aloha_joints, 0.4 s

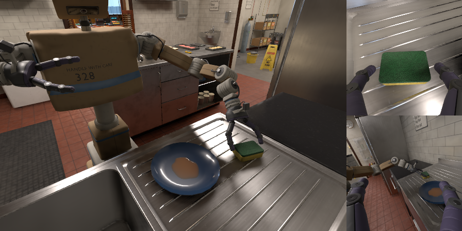R joints 56 82 -46 144 -12 11 -158, 324 -129 1215, 34 94 -7, 89 -35 -30, 126, tips 0 -74 146, 0 74 147. L joints 56 42 -41 69 -48 -20 155, 640 342 935, 72 -25 -65, -33 -95 0, 108, tips 0 63 146, 0 -61 147. Torso joints 506. Camera 895 -185 1369, -69 50 -51, 59 81 0
[0.974, 0.732, -0.717, 1.204, -0.841, -0.357, 2.699, 0.86, 0.000, 0.063, 0.146, 0.000, -0.061, 0.147, 0.986, 1.440, -0.798, 2.518, -0.216, 0.186, -2.755, 1.00, 0.000, -0.074, 0.146, 0.000, 0.074, 0.147, 0.506]

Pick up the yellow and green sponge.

[0.971, 0.686, -0.736, 1.124, -0.781, -0.341, 2.639, 0.76, 0.000, 0.060, 0.147, 0.000, -0.055, 0.147, 0.985, 1.441, -0.798, 2.519, -0.214, 0.186, -2.755, 1.00, 0.000, -0.074, 0.146, 0.000, 0.074, 0.147, 0.506]
